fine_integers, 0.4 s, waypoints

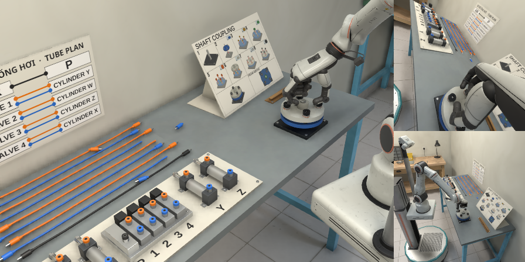R 490 -62 110, 1 0 -100, 49 87 1, 26, tips 23 33 154, 23 100 156, 9 62 105, -14 57 94, -31 56 84. Base. Camera -447 868 880, 73 -39 -56, -50 -87 -4
49011,-6203,11037,7939,30284,59,2631,2329,3321,15450,2338,10003,15630,888,6160,10539,-1424,5717,9389,-3056,5569,8393,0,0,0

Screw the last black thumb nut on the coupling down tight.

53405,-8793,18844,7957,30325,57,2677,2313,3279,15450,2333,10019,15583,888,6162,10551,-1426,5721,9339,-2967,5546,8505,-5,-13,1
